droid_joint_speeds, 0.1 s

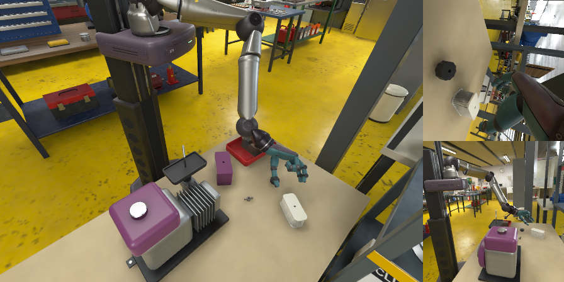R joints -29 105 -43 83 -164 48 164, 642 -102 103, 51 -63 -58, 78 63 0, 80, tips 15 0 125, 24 94 125, 6 95 125, -10 40 66, -22 39 60. Torso joints 888. Base. Camera 589 -617 674, -32 67 -67, 90 44 1

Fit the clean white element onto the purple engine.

[0.37, 0.17, 0.04, -0.58, 0.03, -0.26, -0.20, 0.17, 0.000, 0.000, 0.000, 0.000, 0.000, 0.000, 0.000, 0.000, 0.000, 0.000, 0.000, 0.000, 0.000, 0.000, 0.000, 0.000, 0.000, 0.000, 0.00]
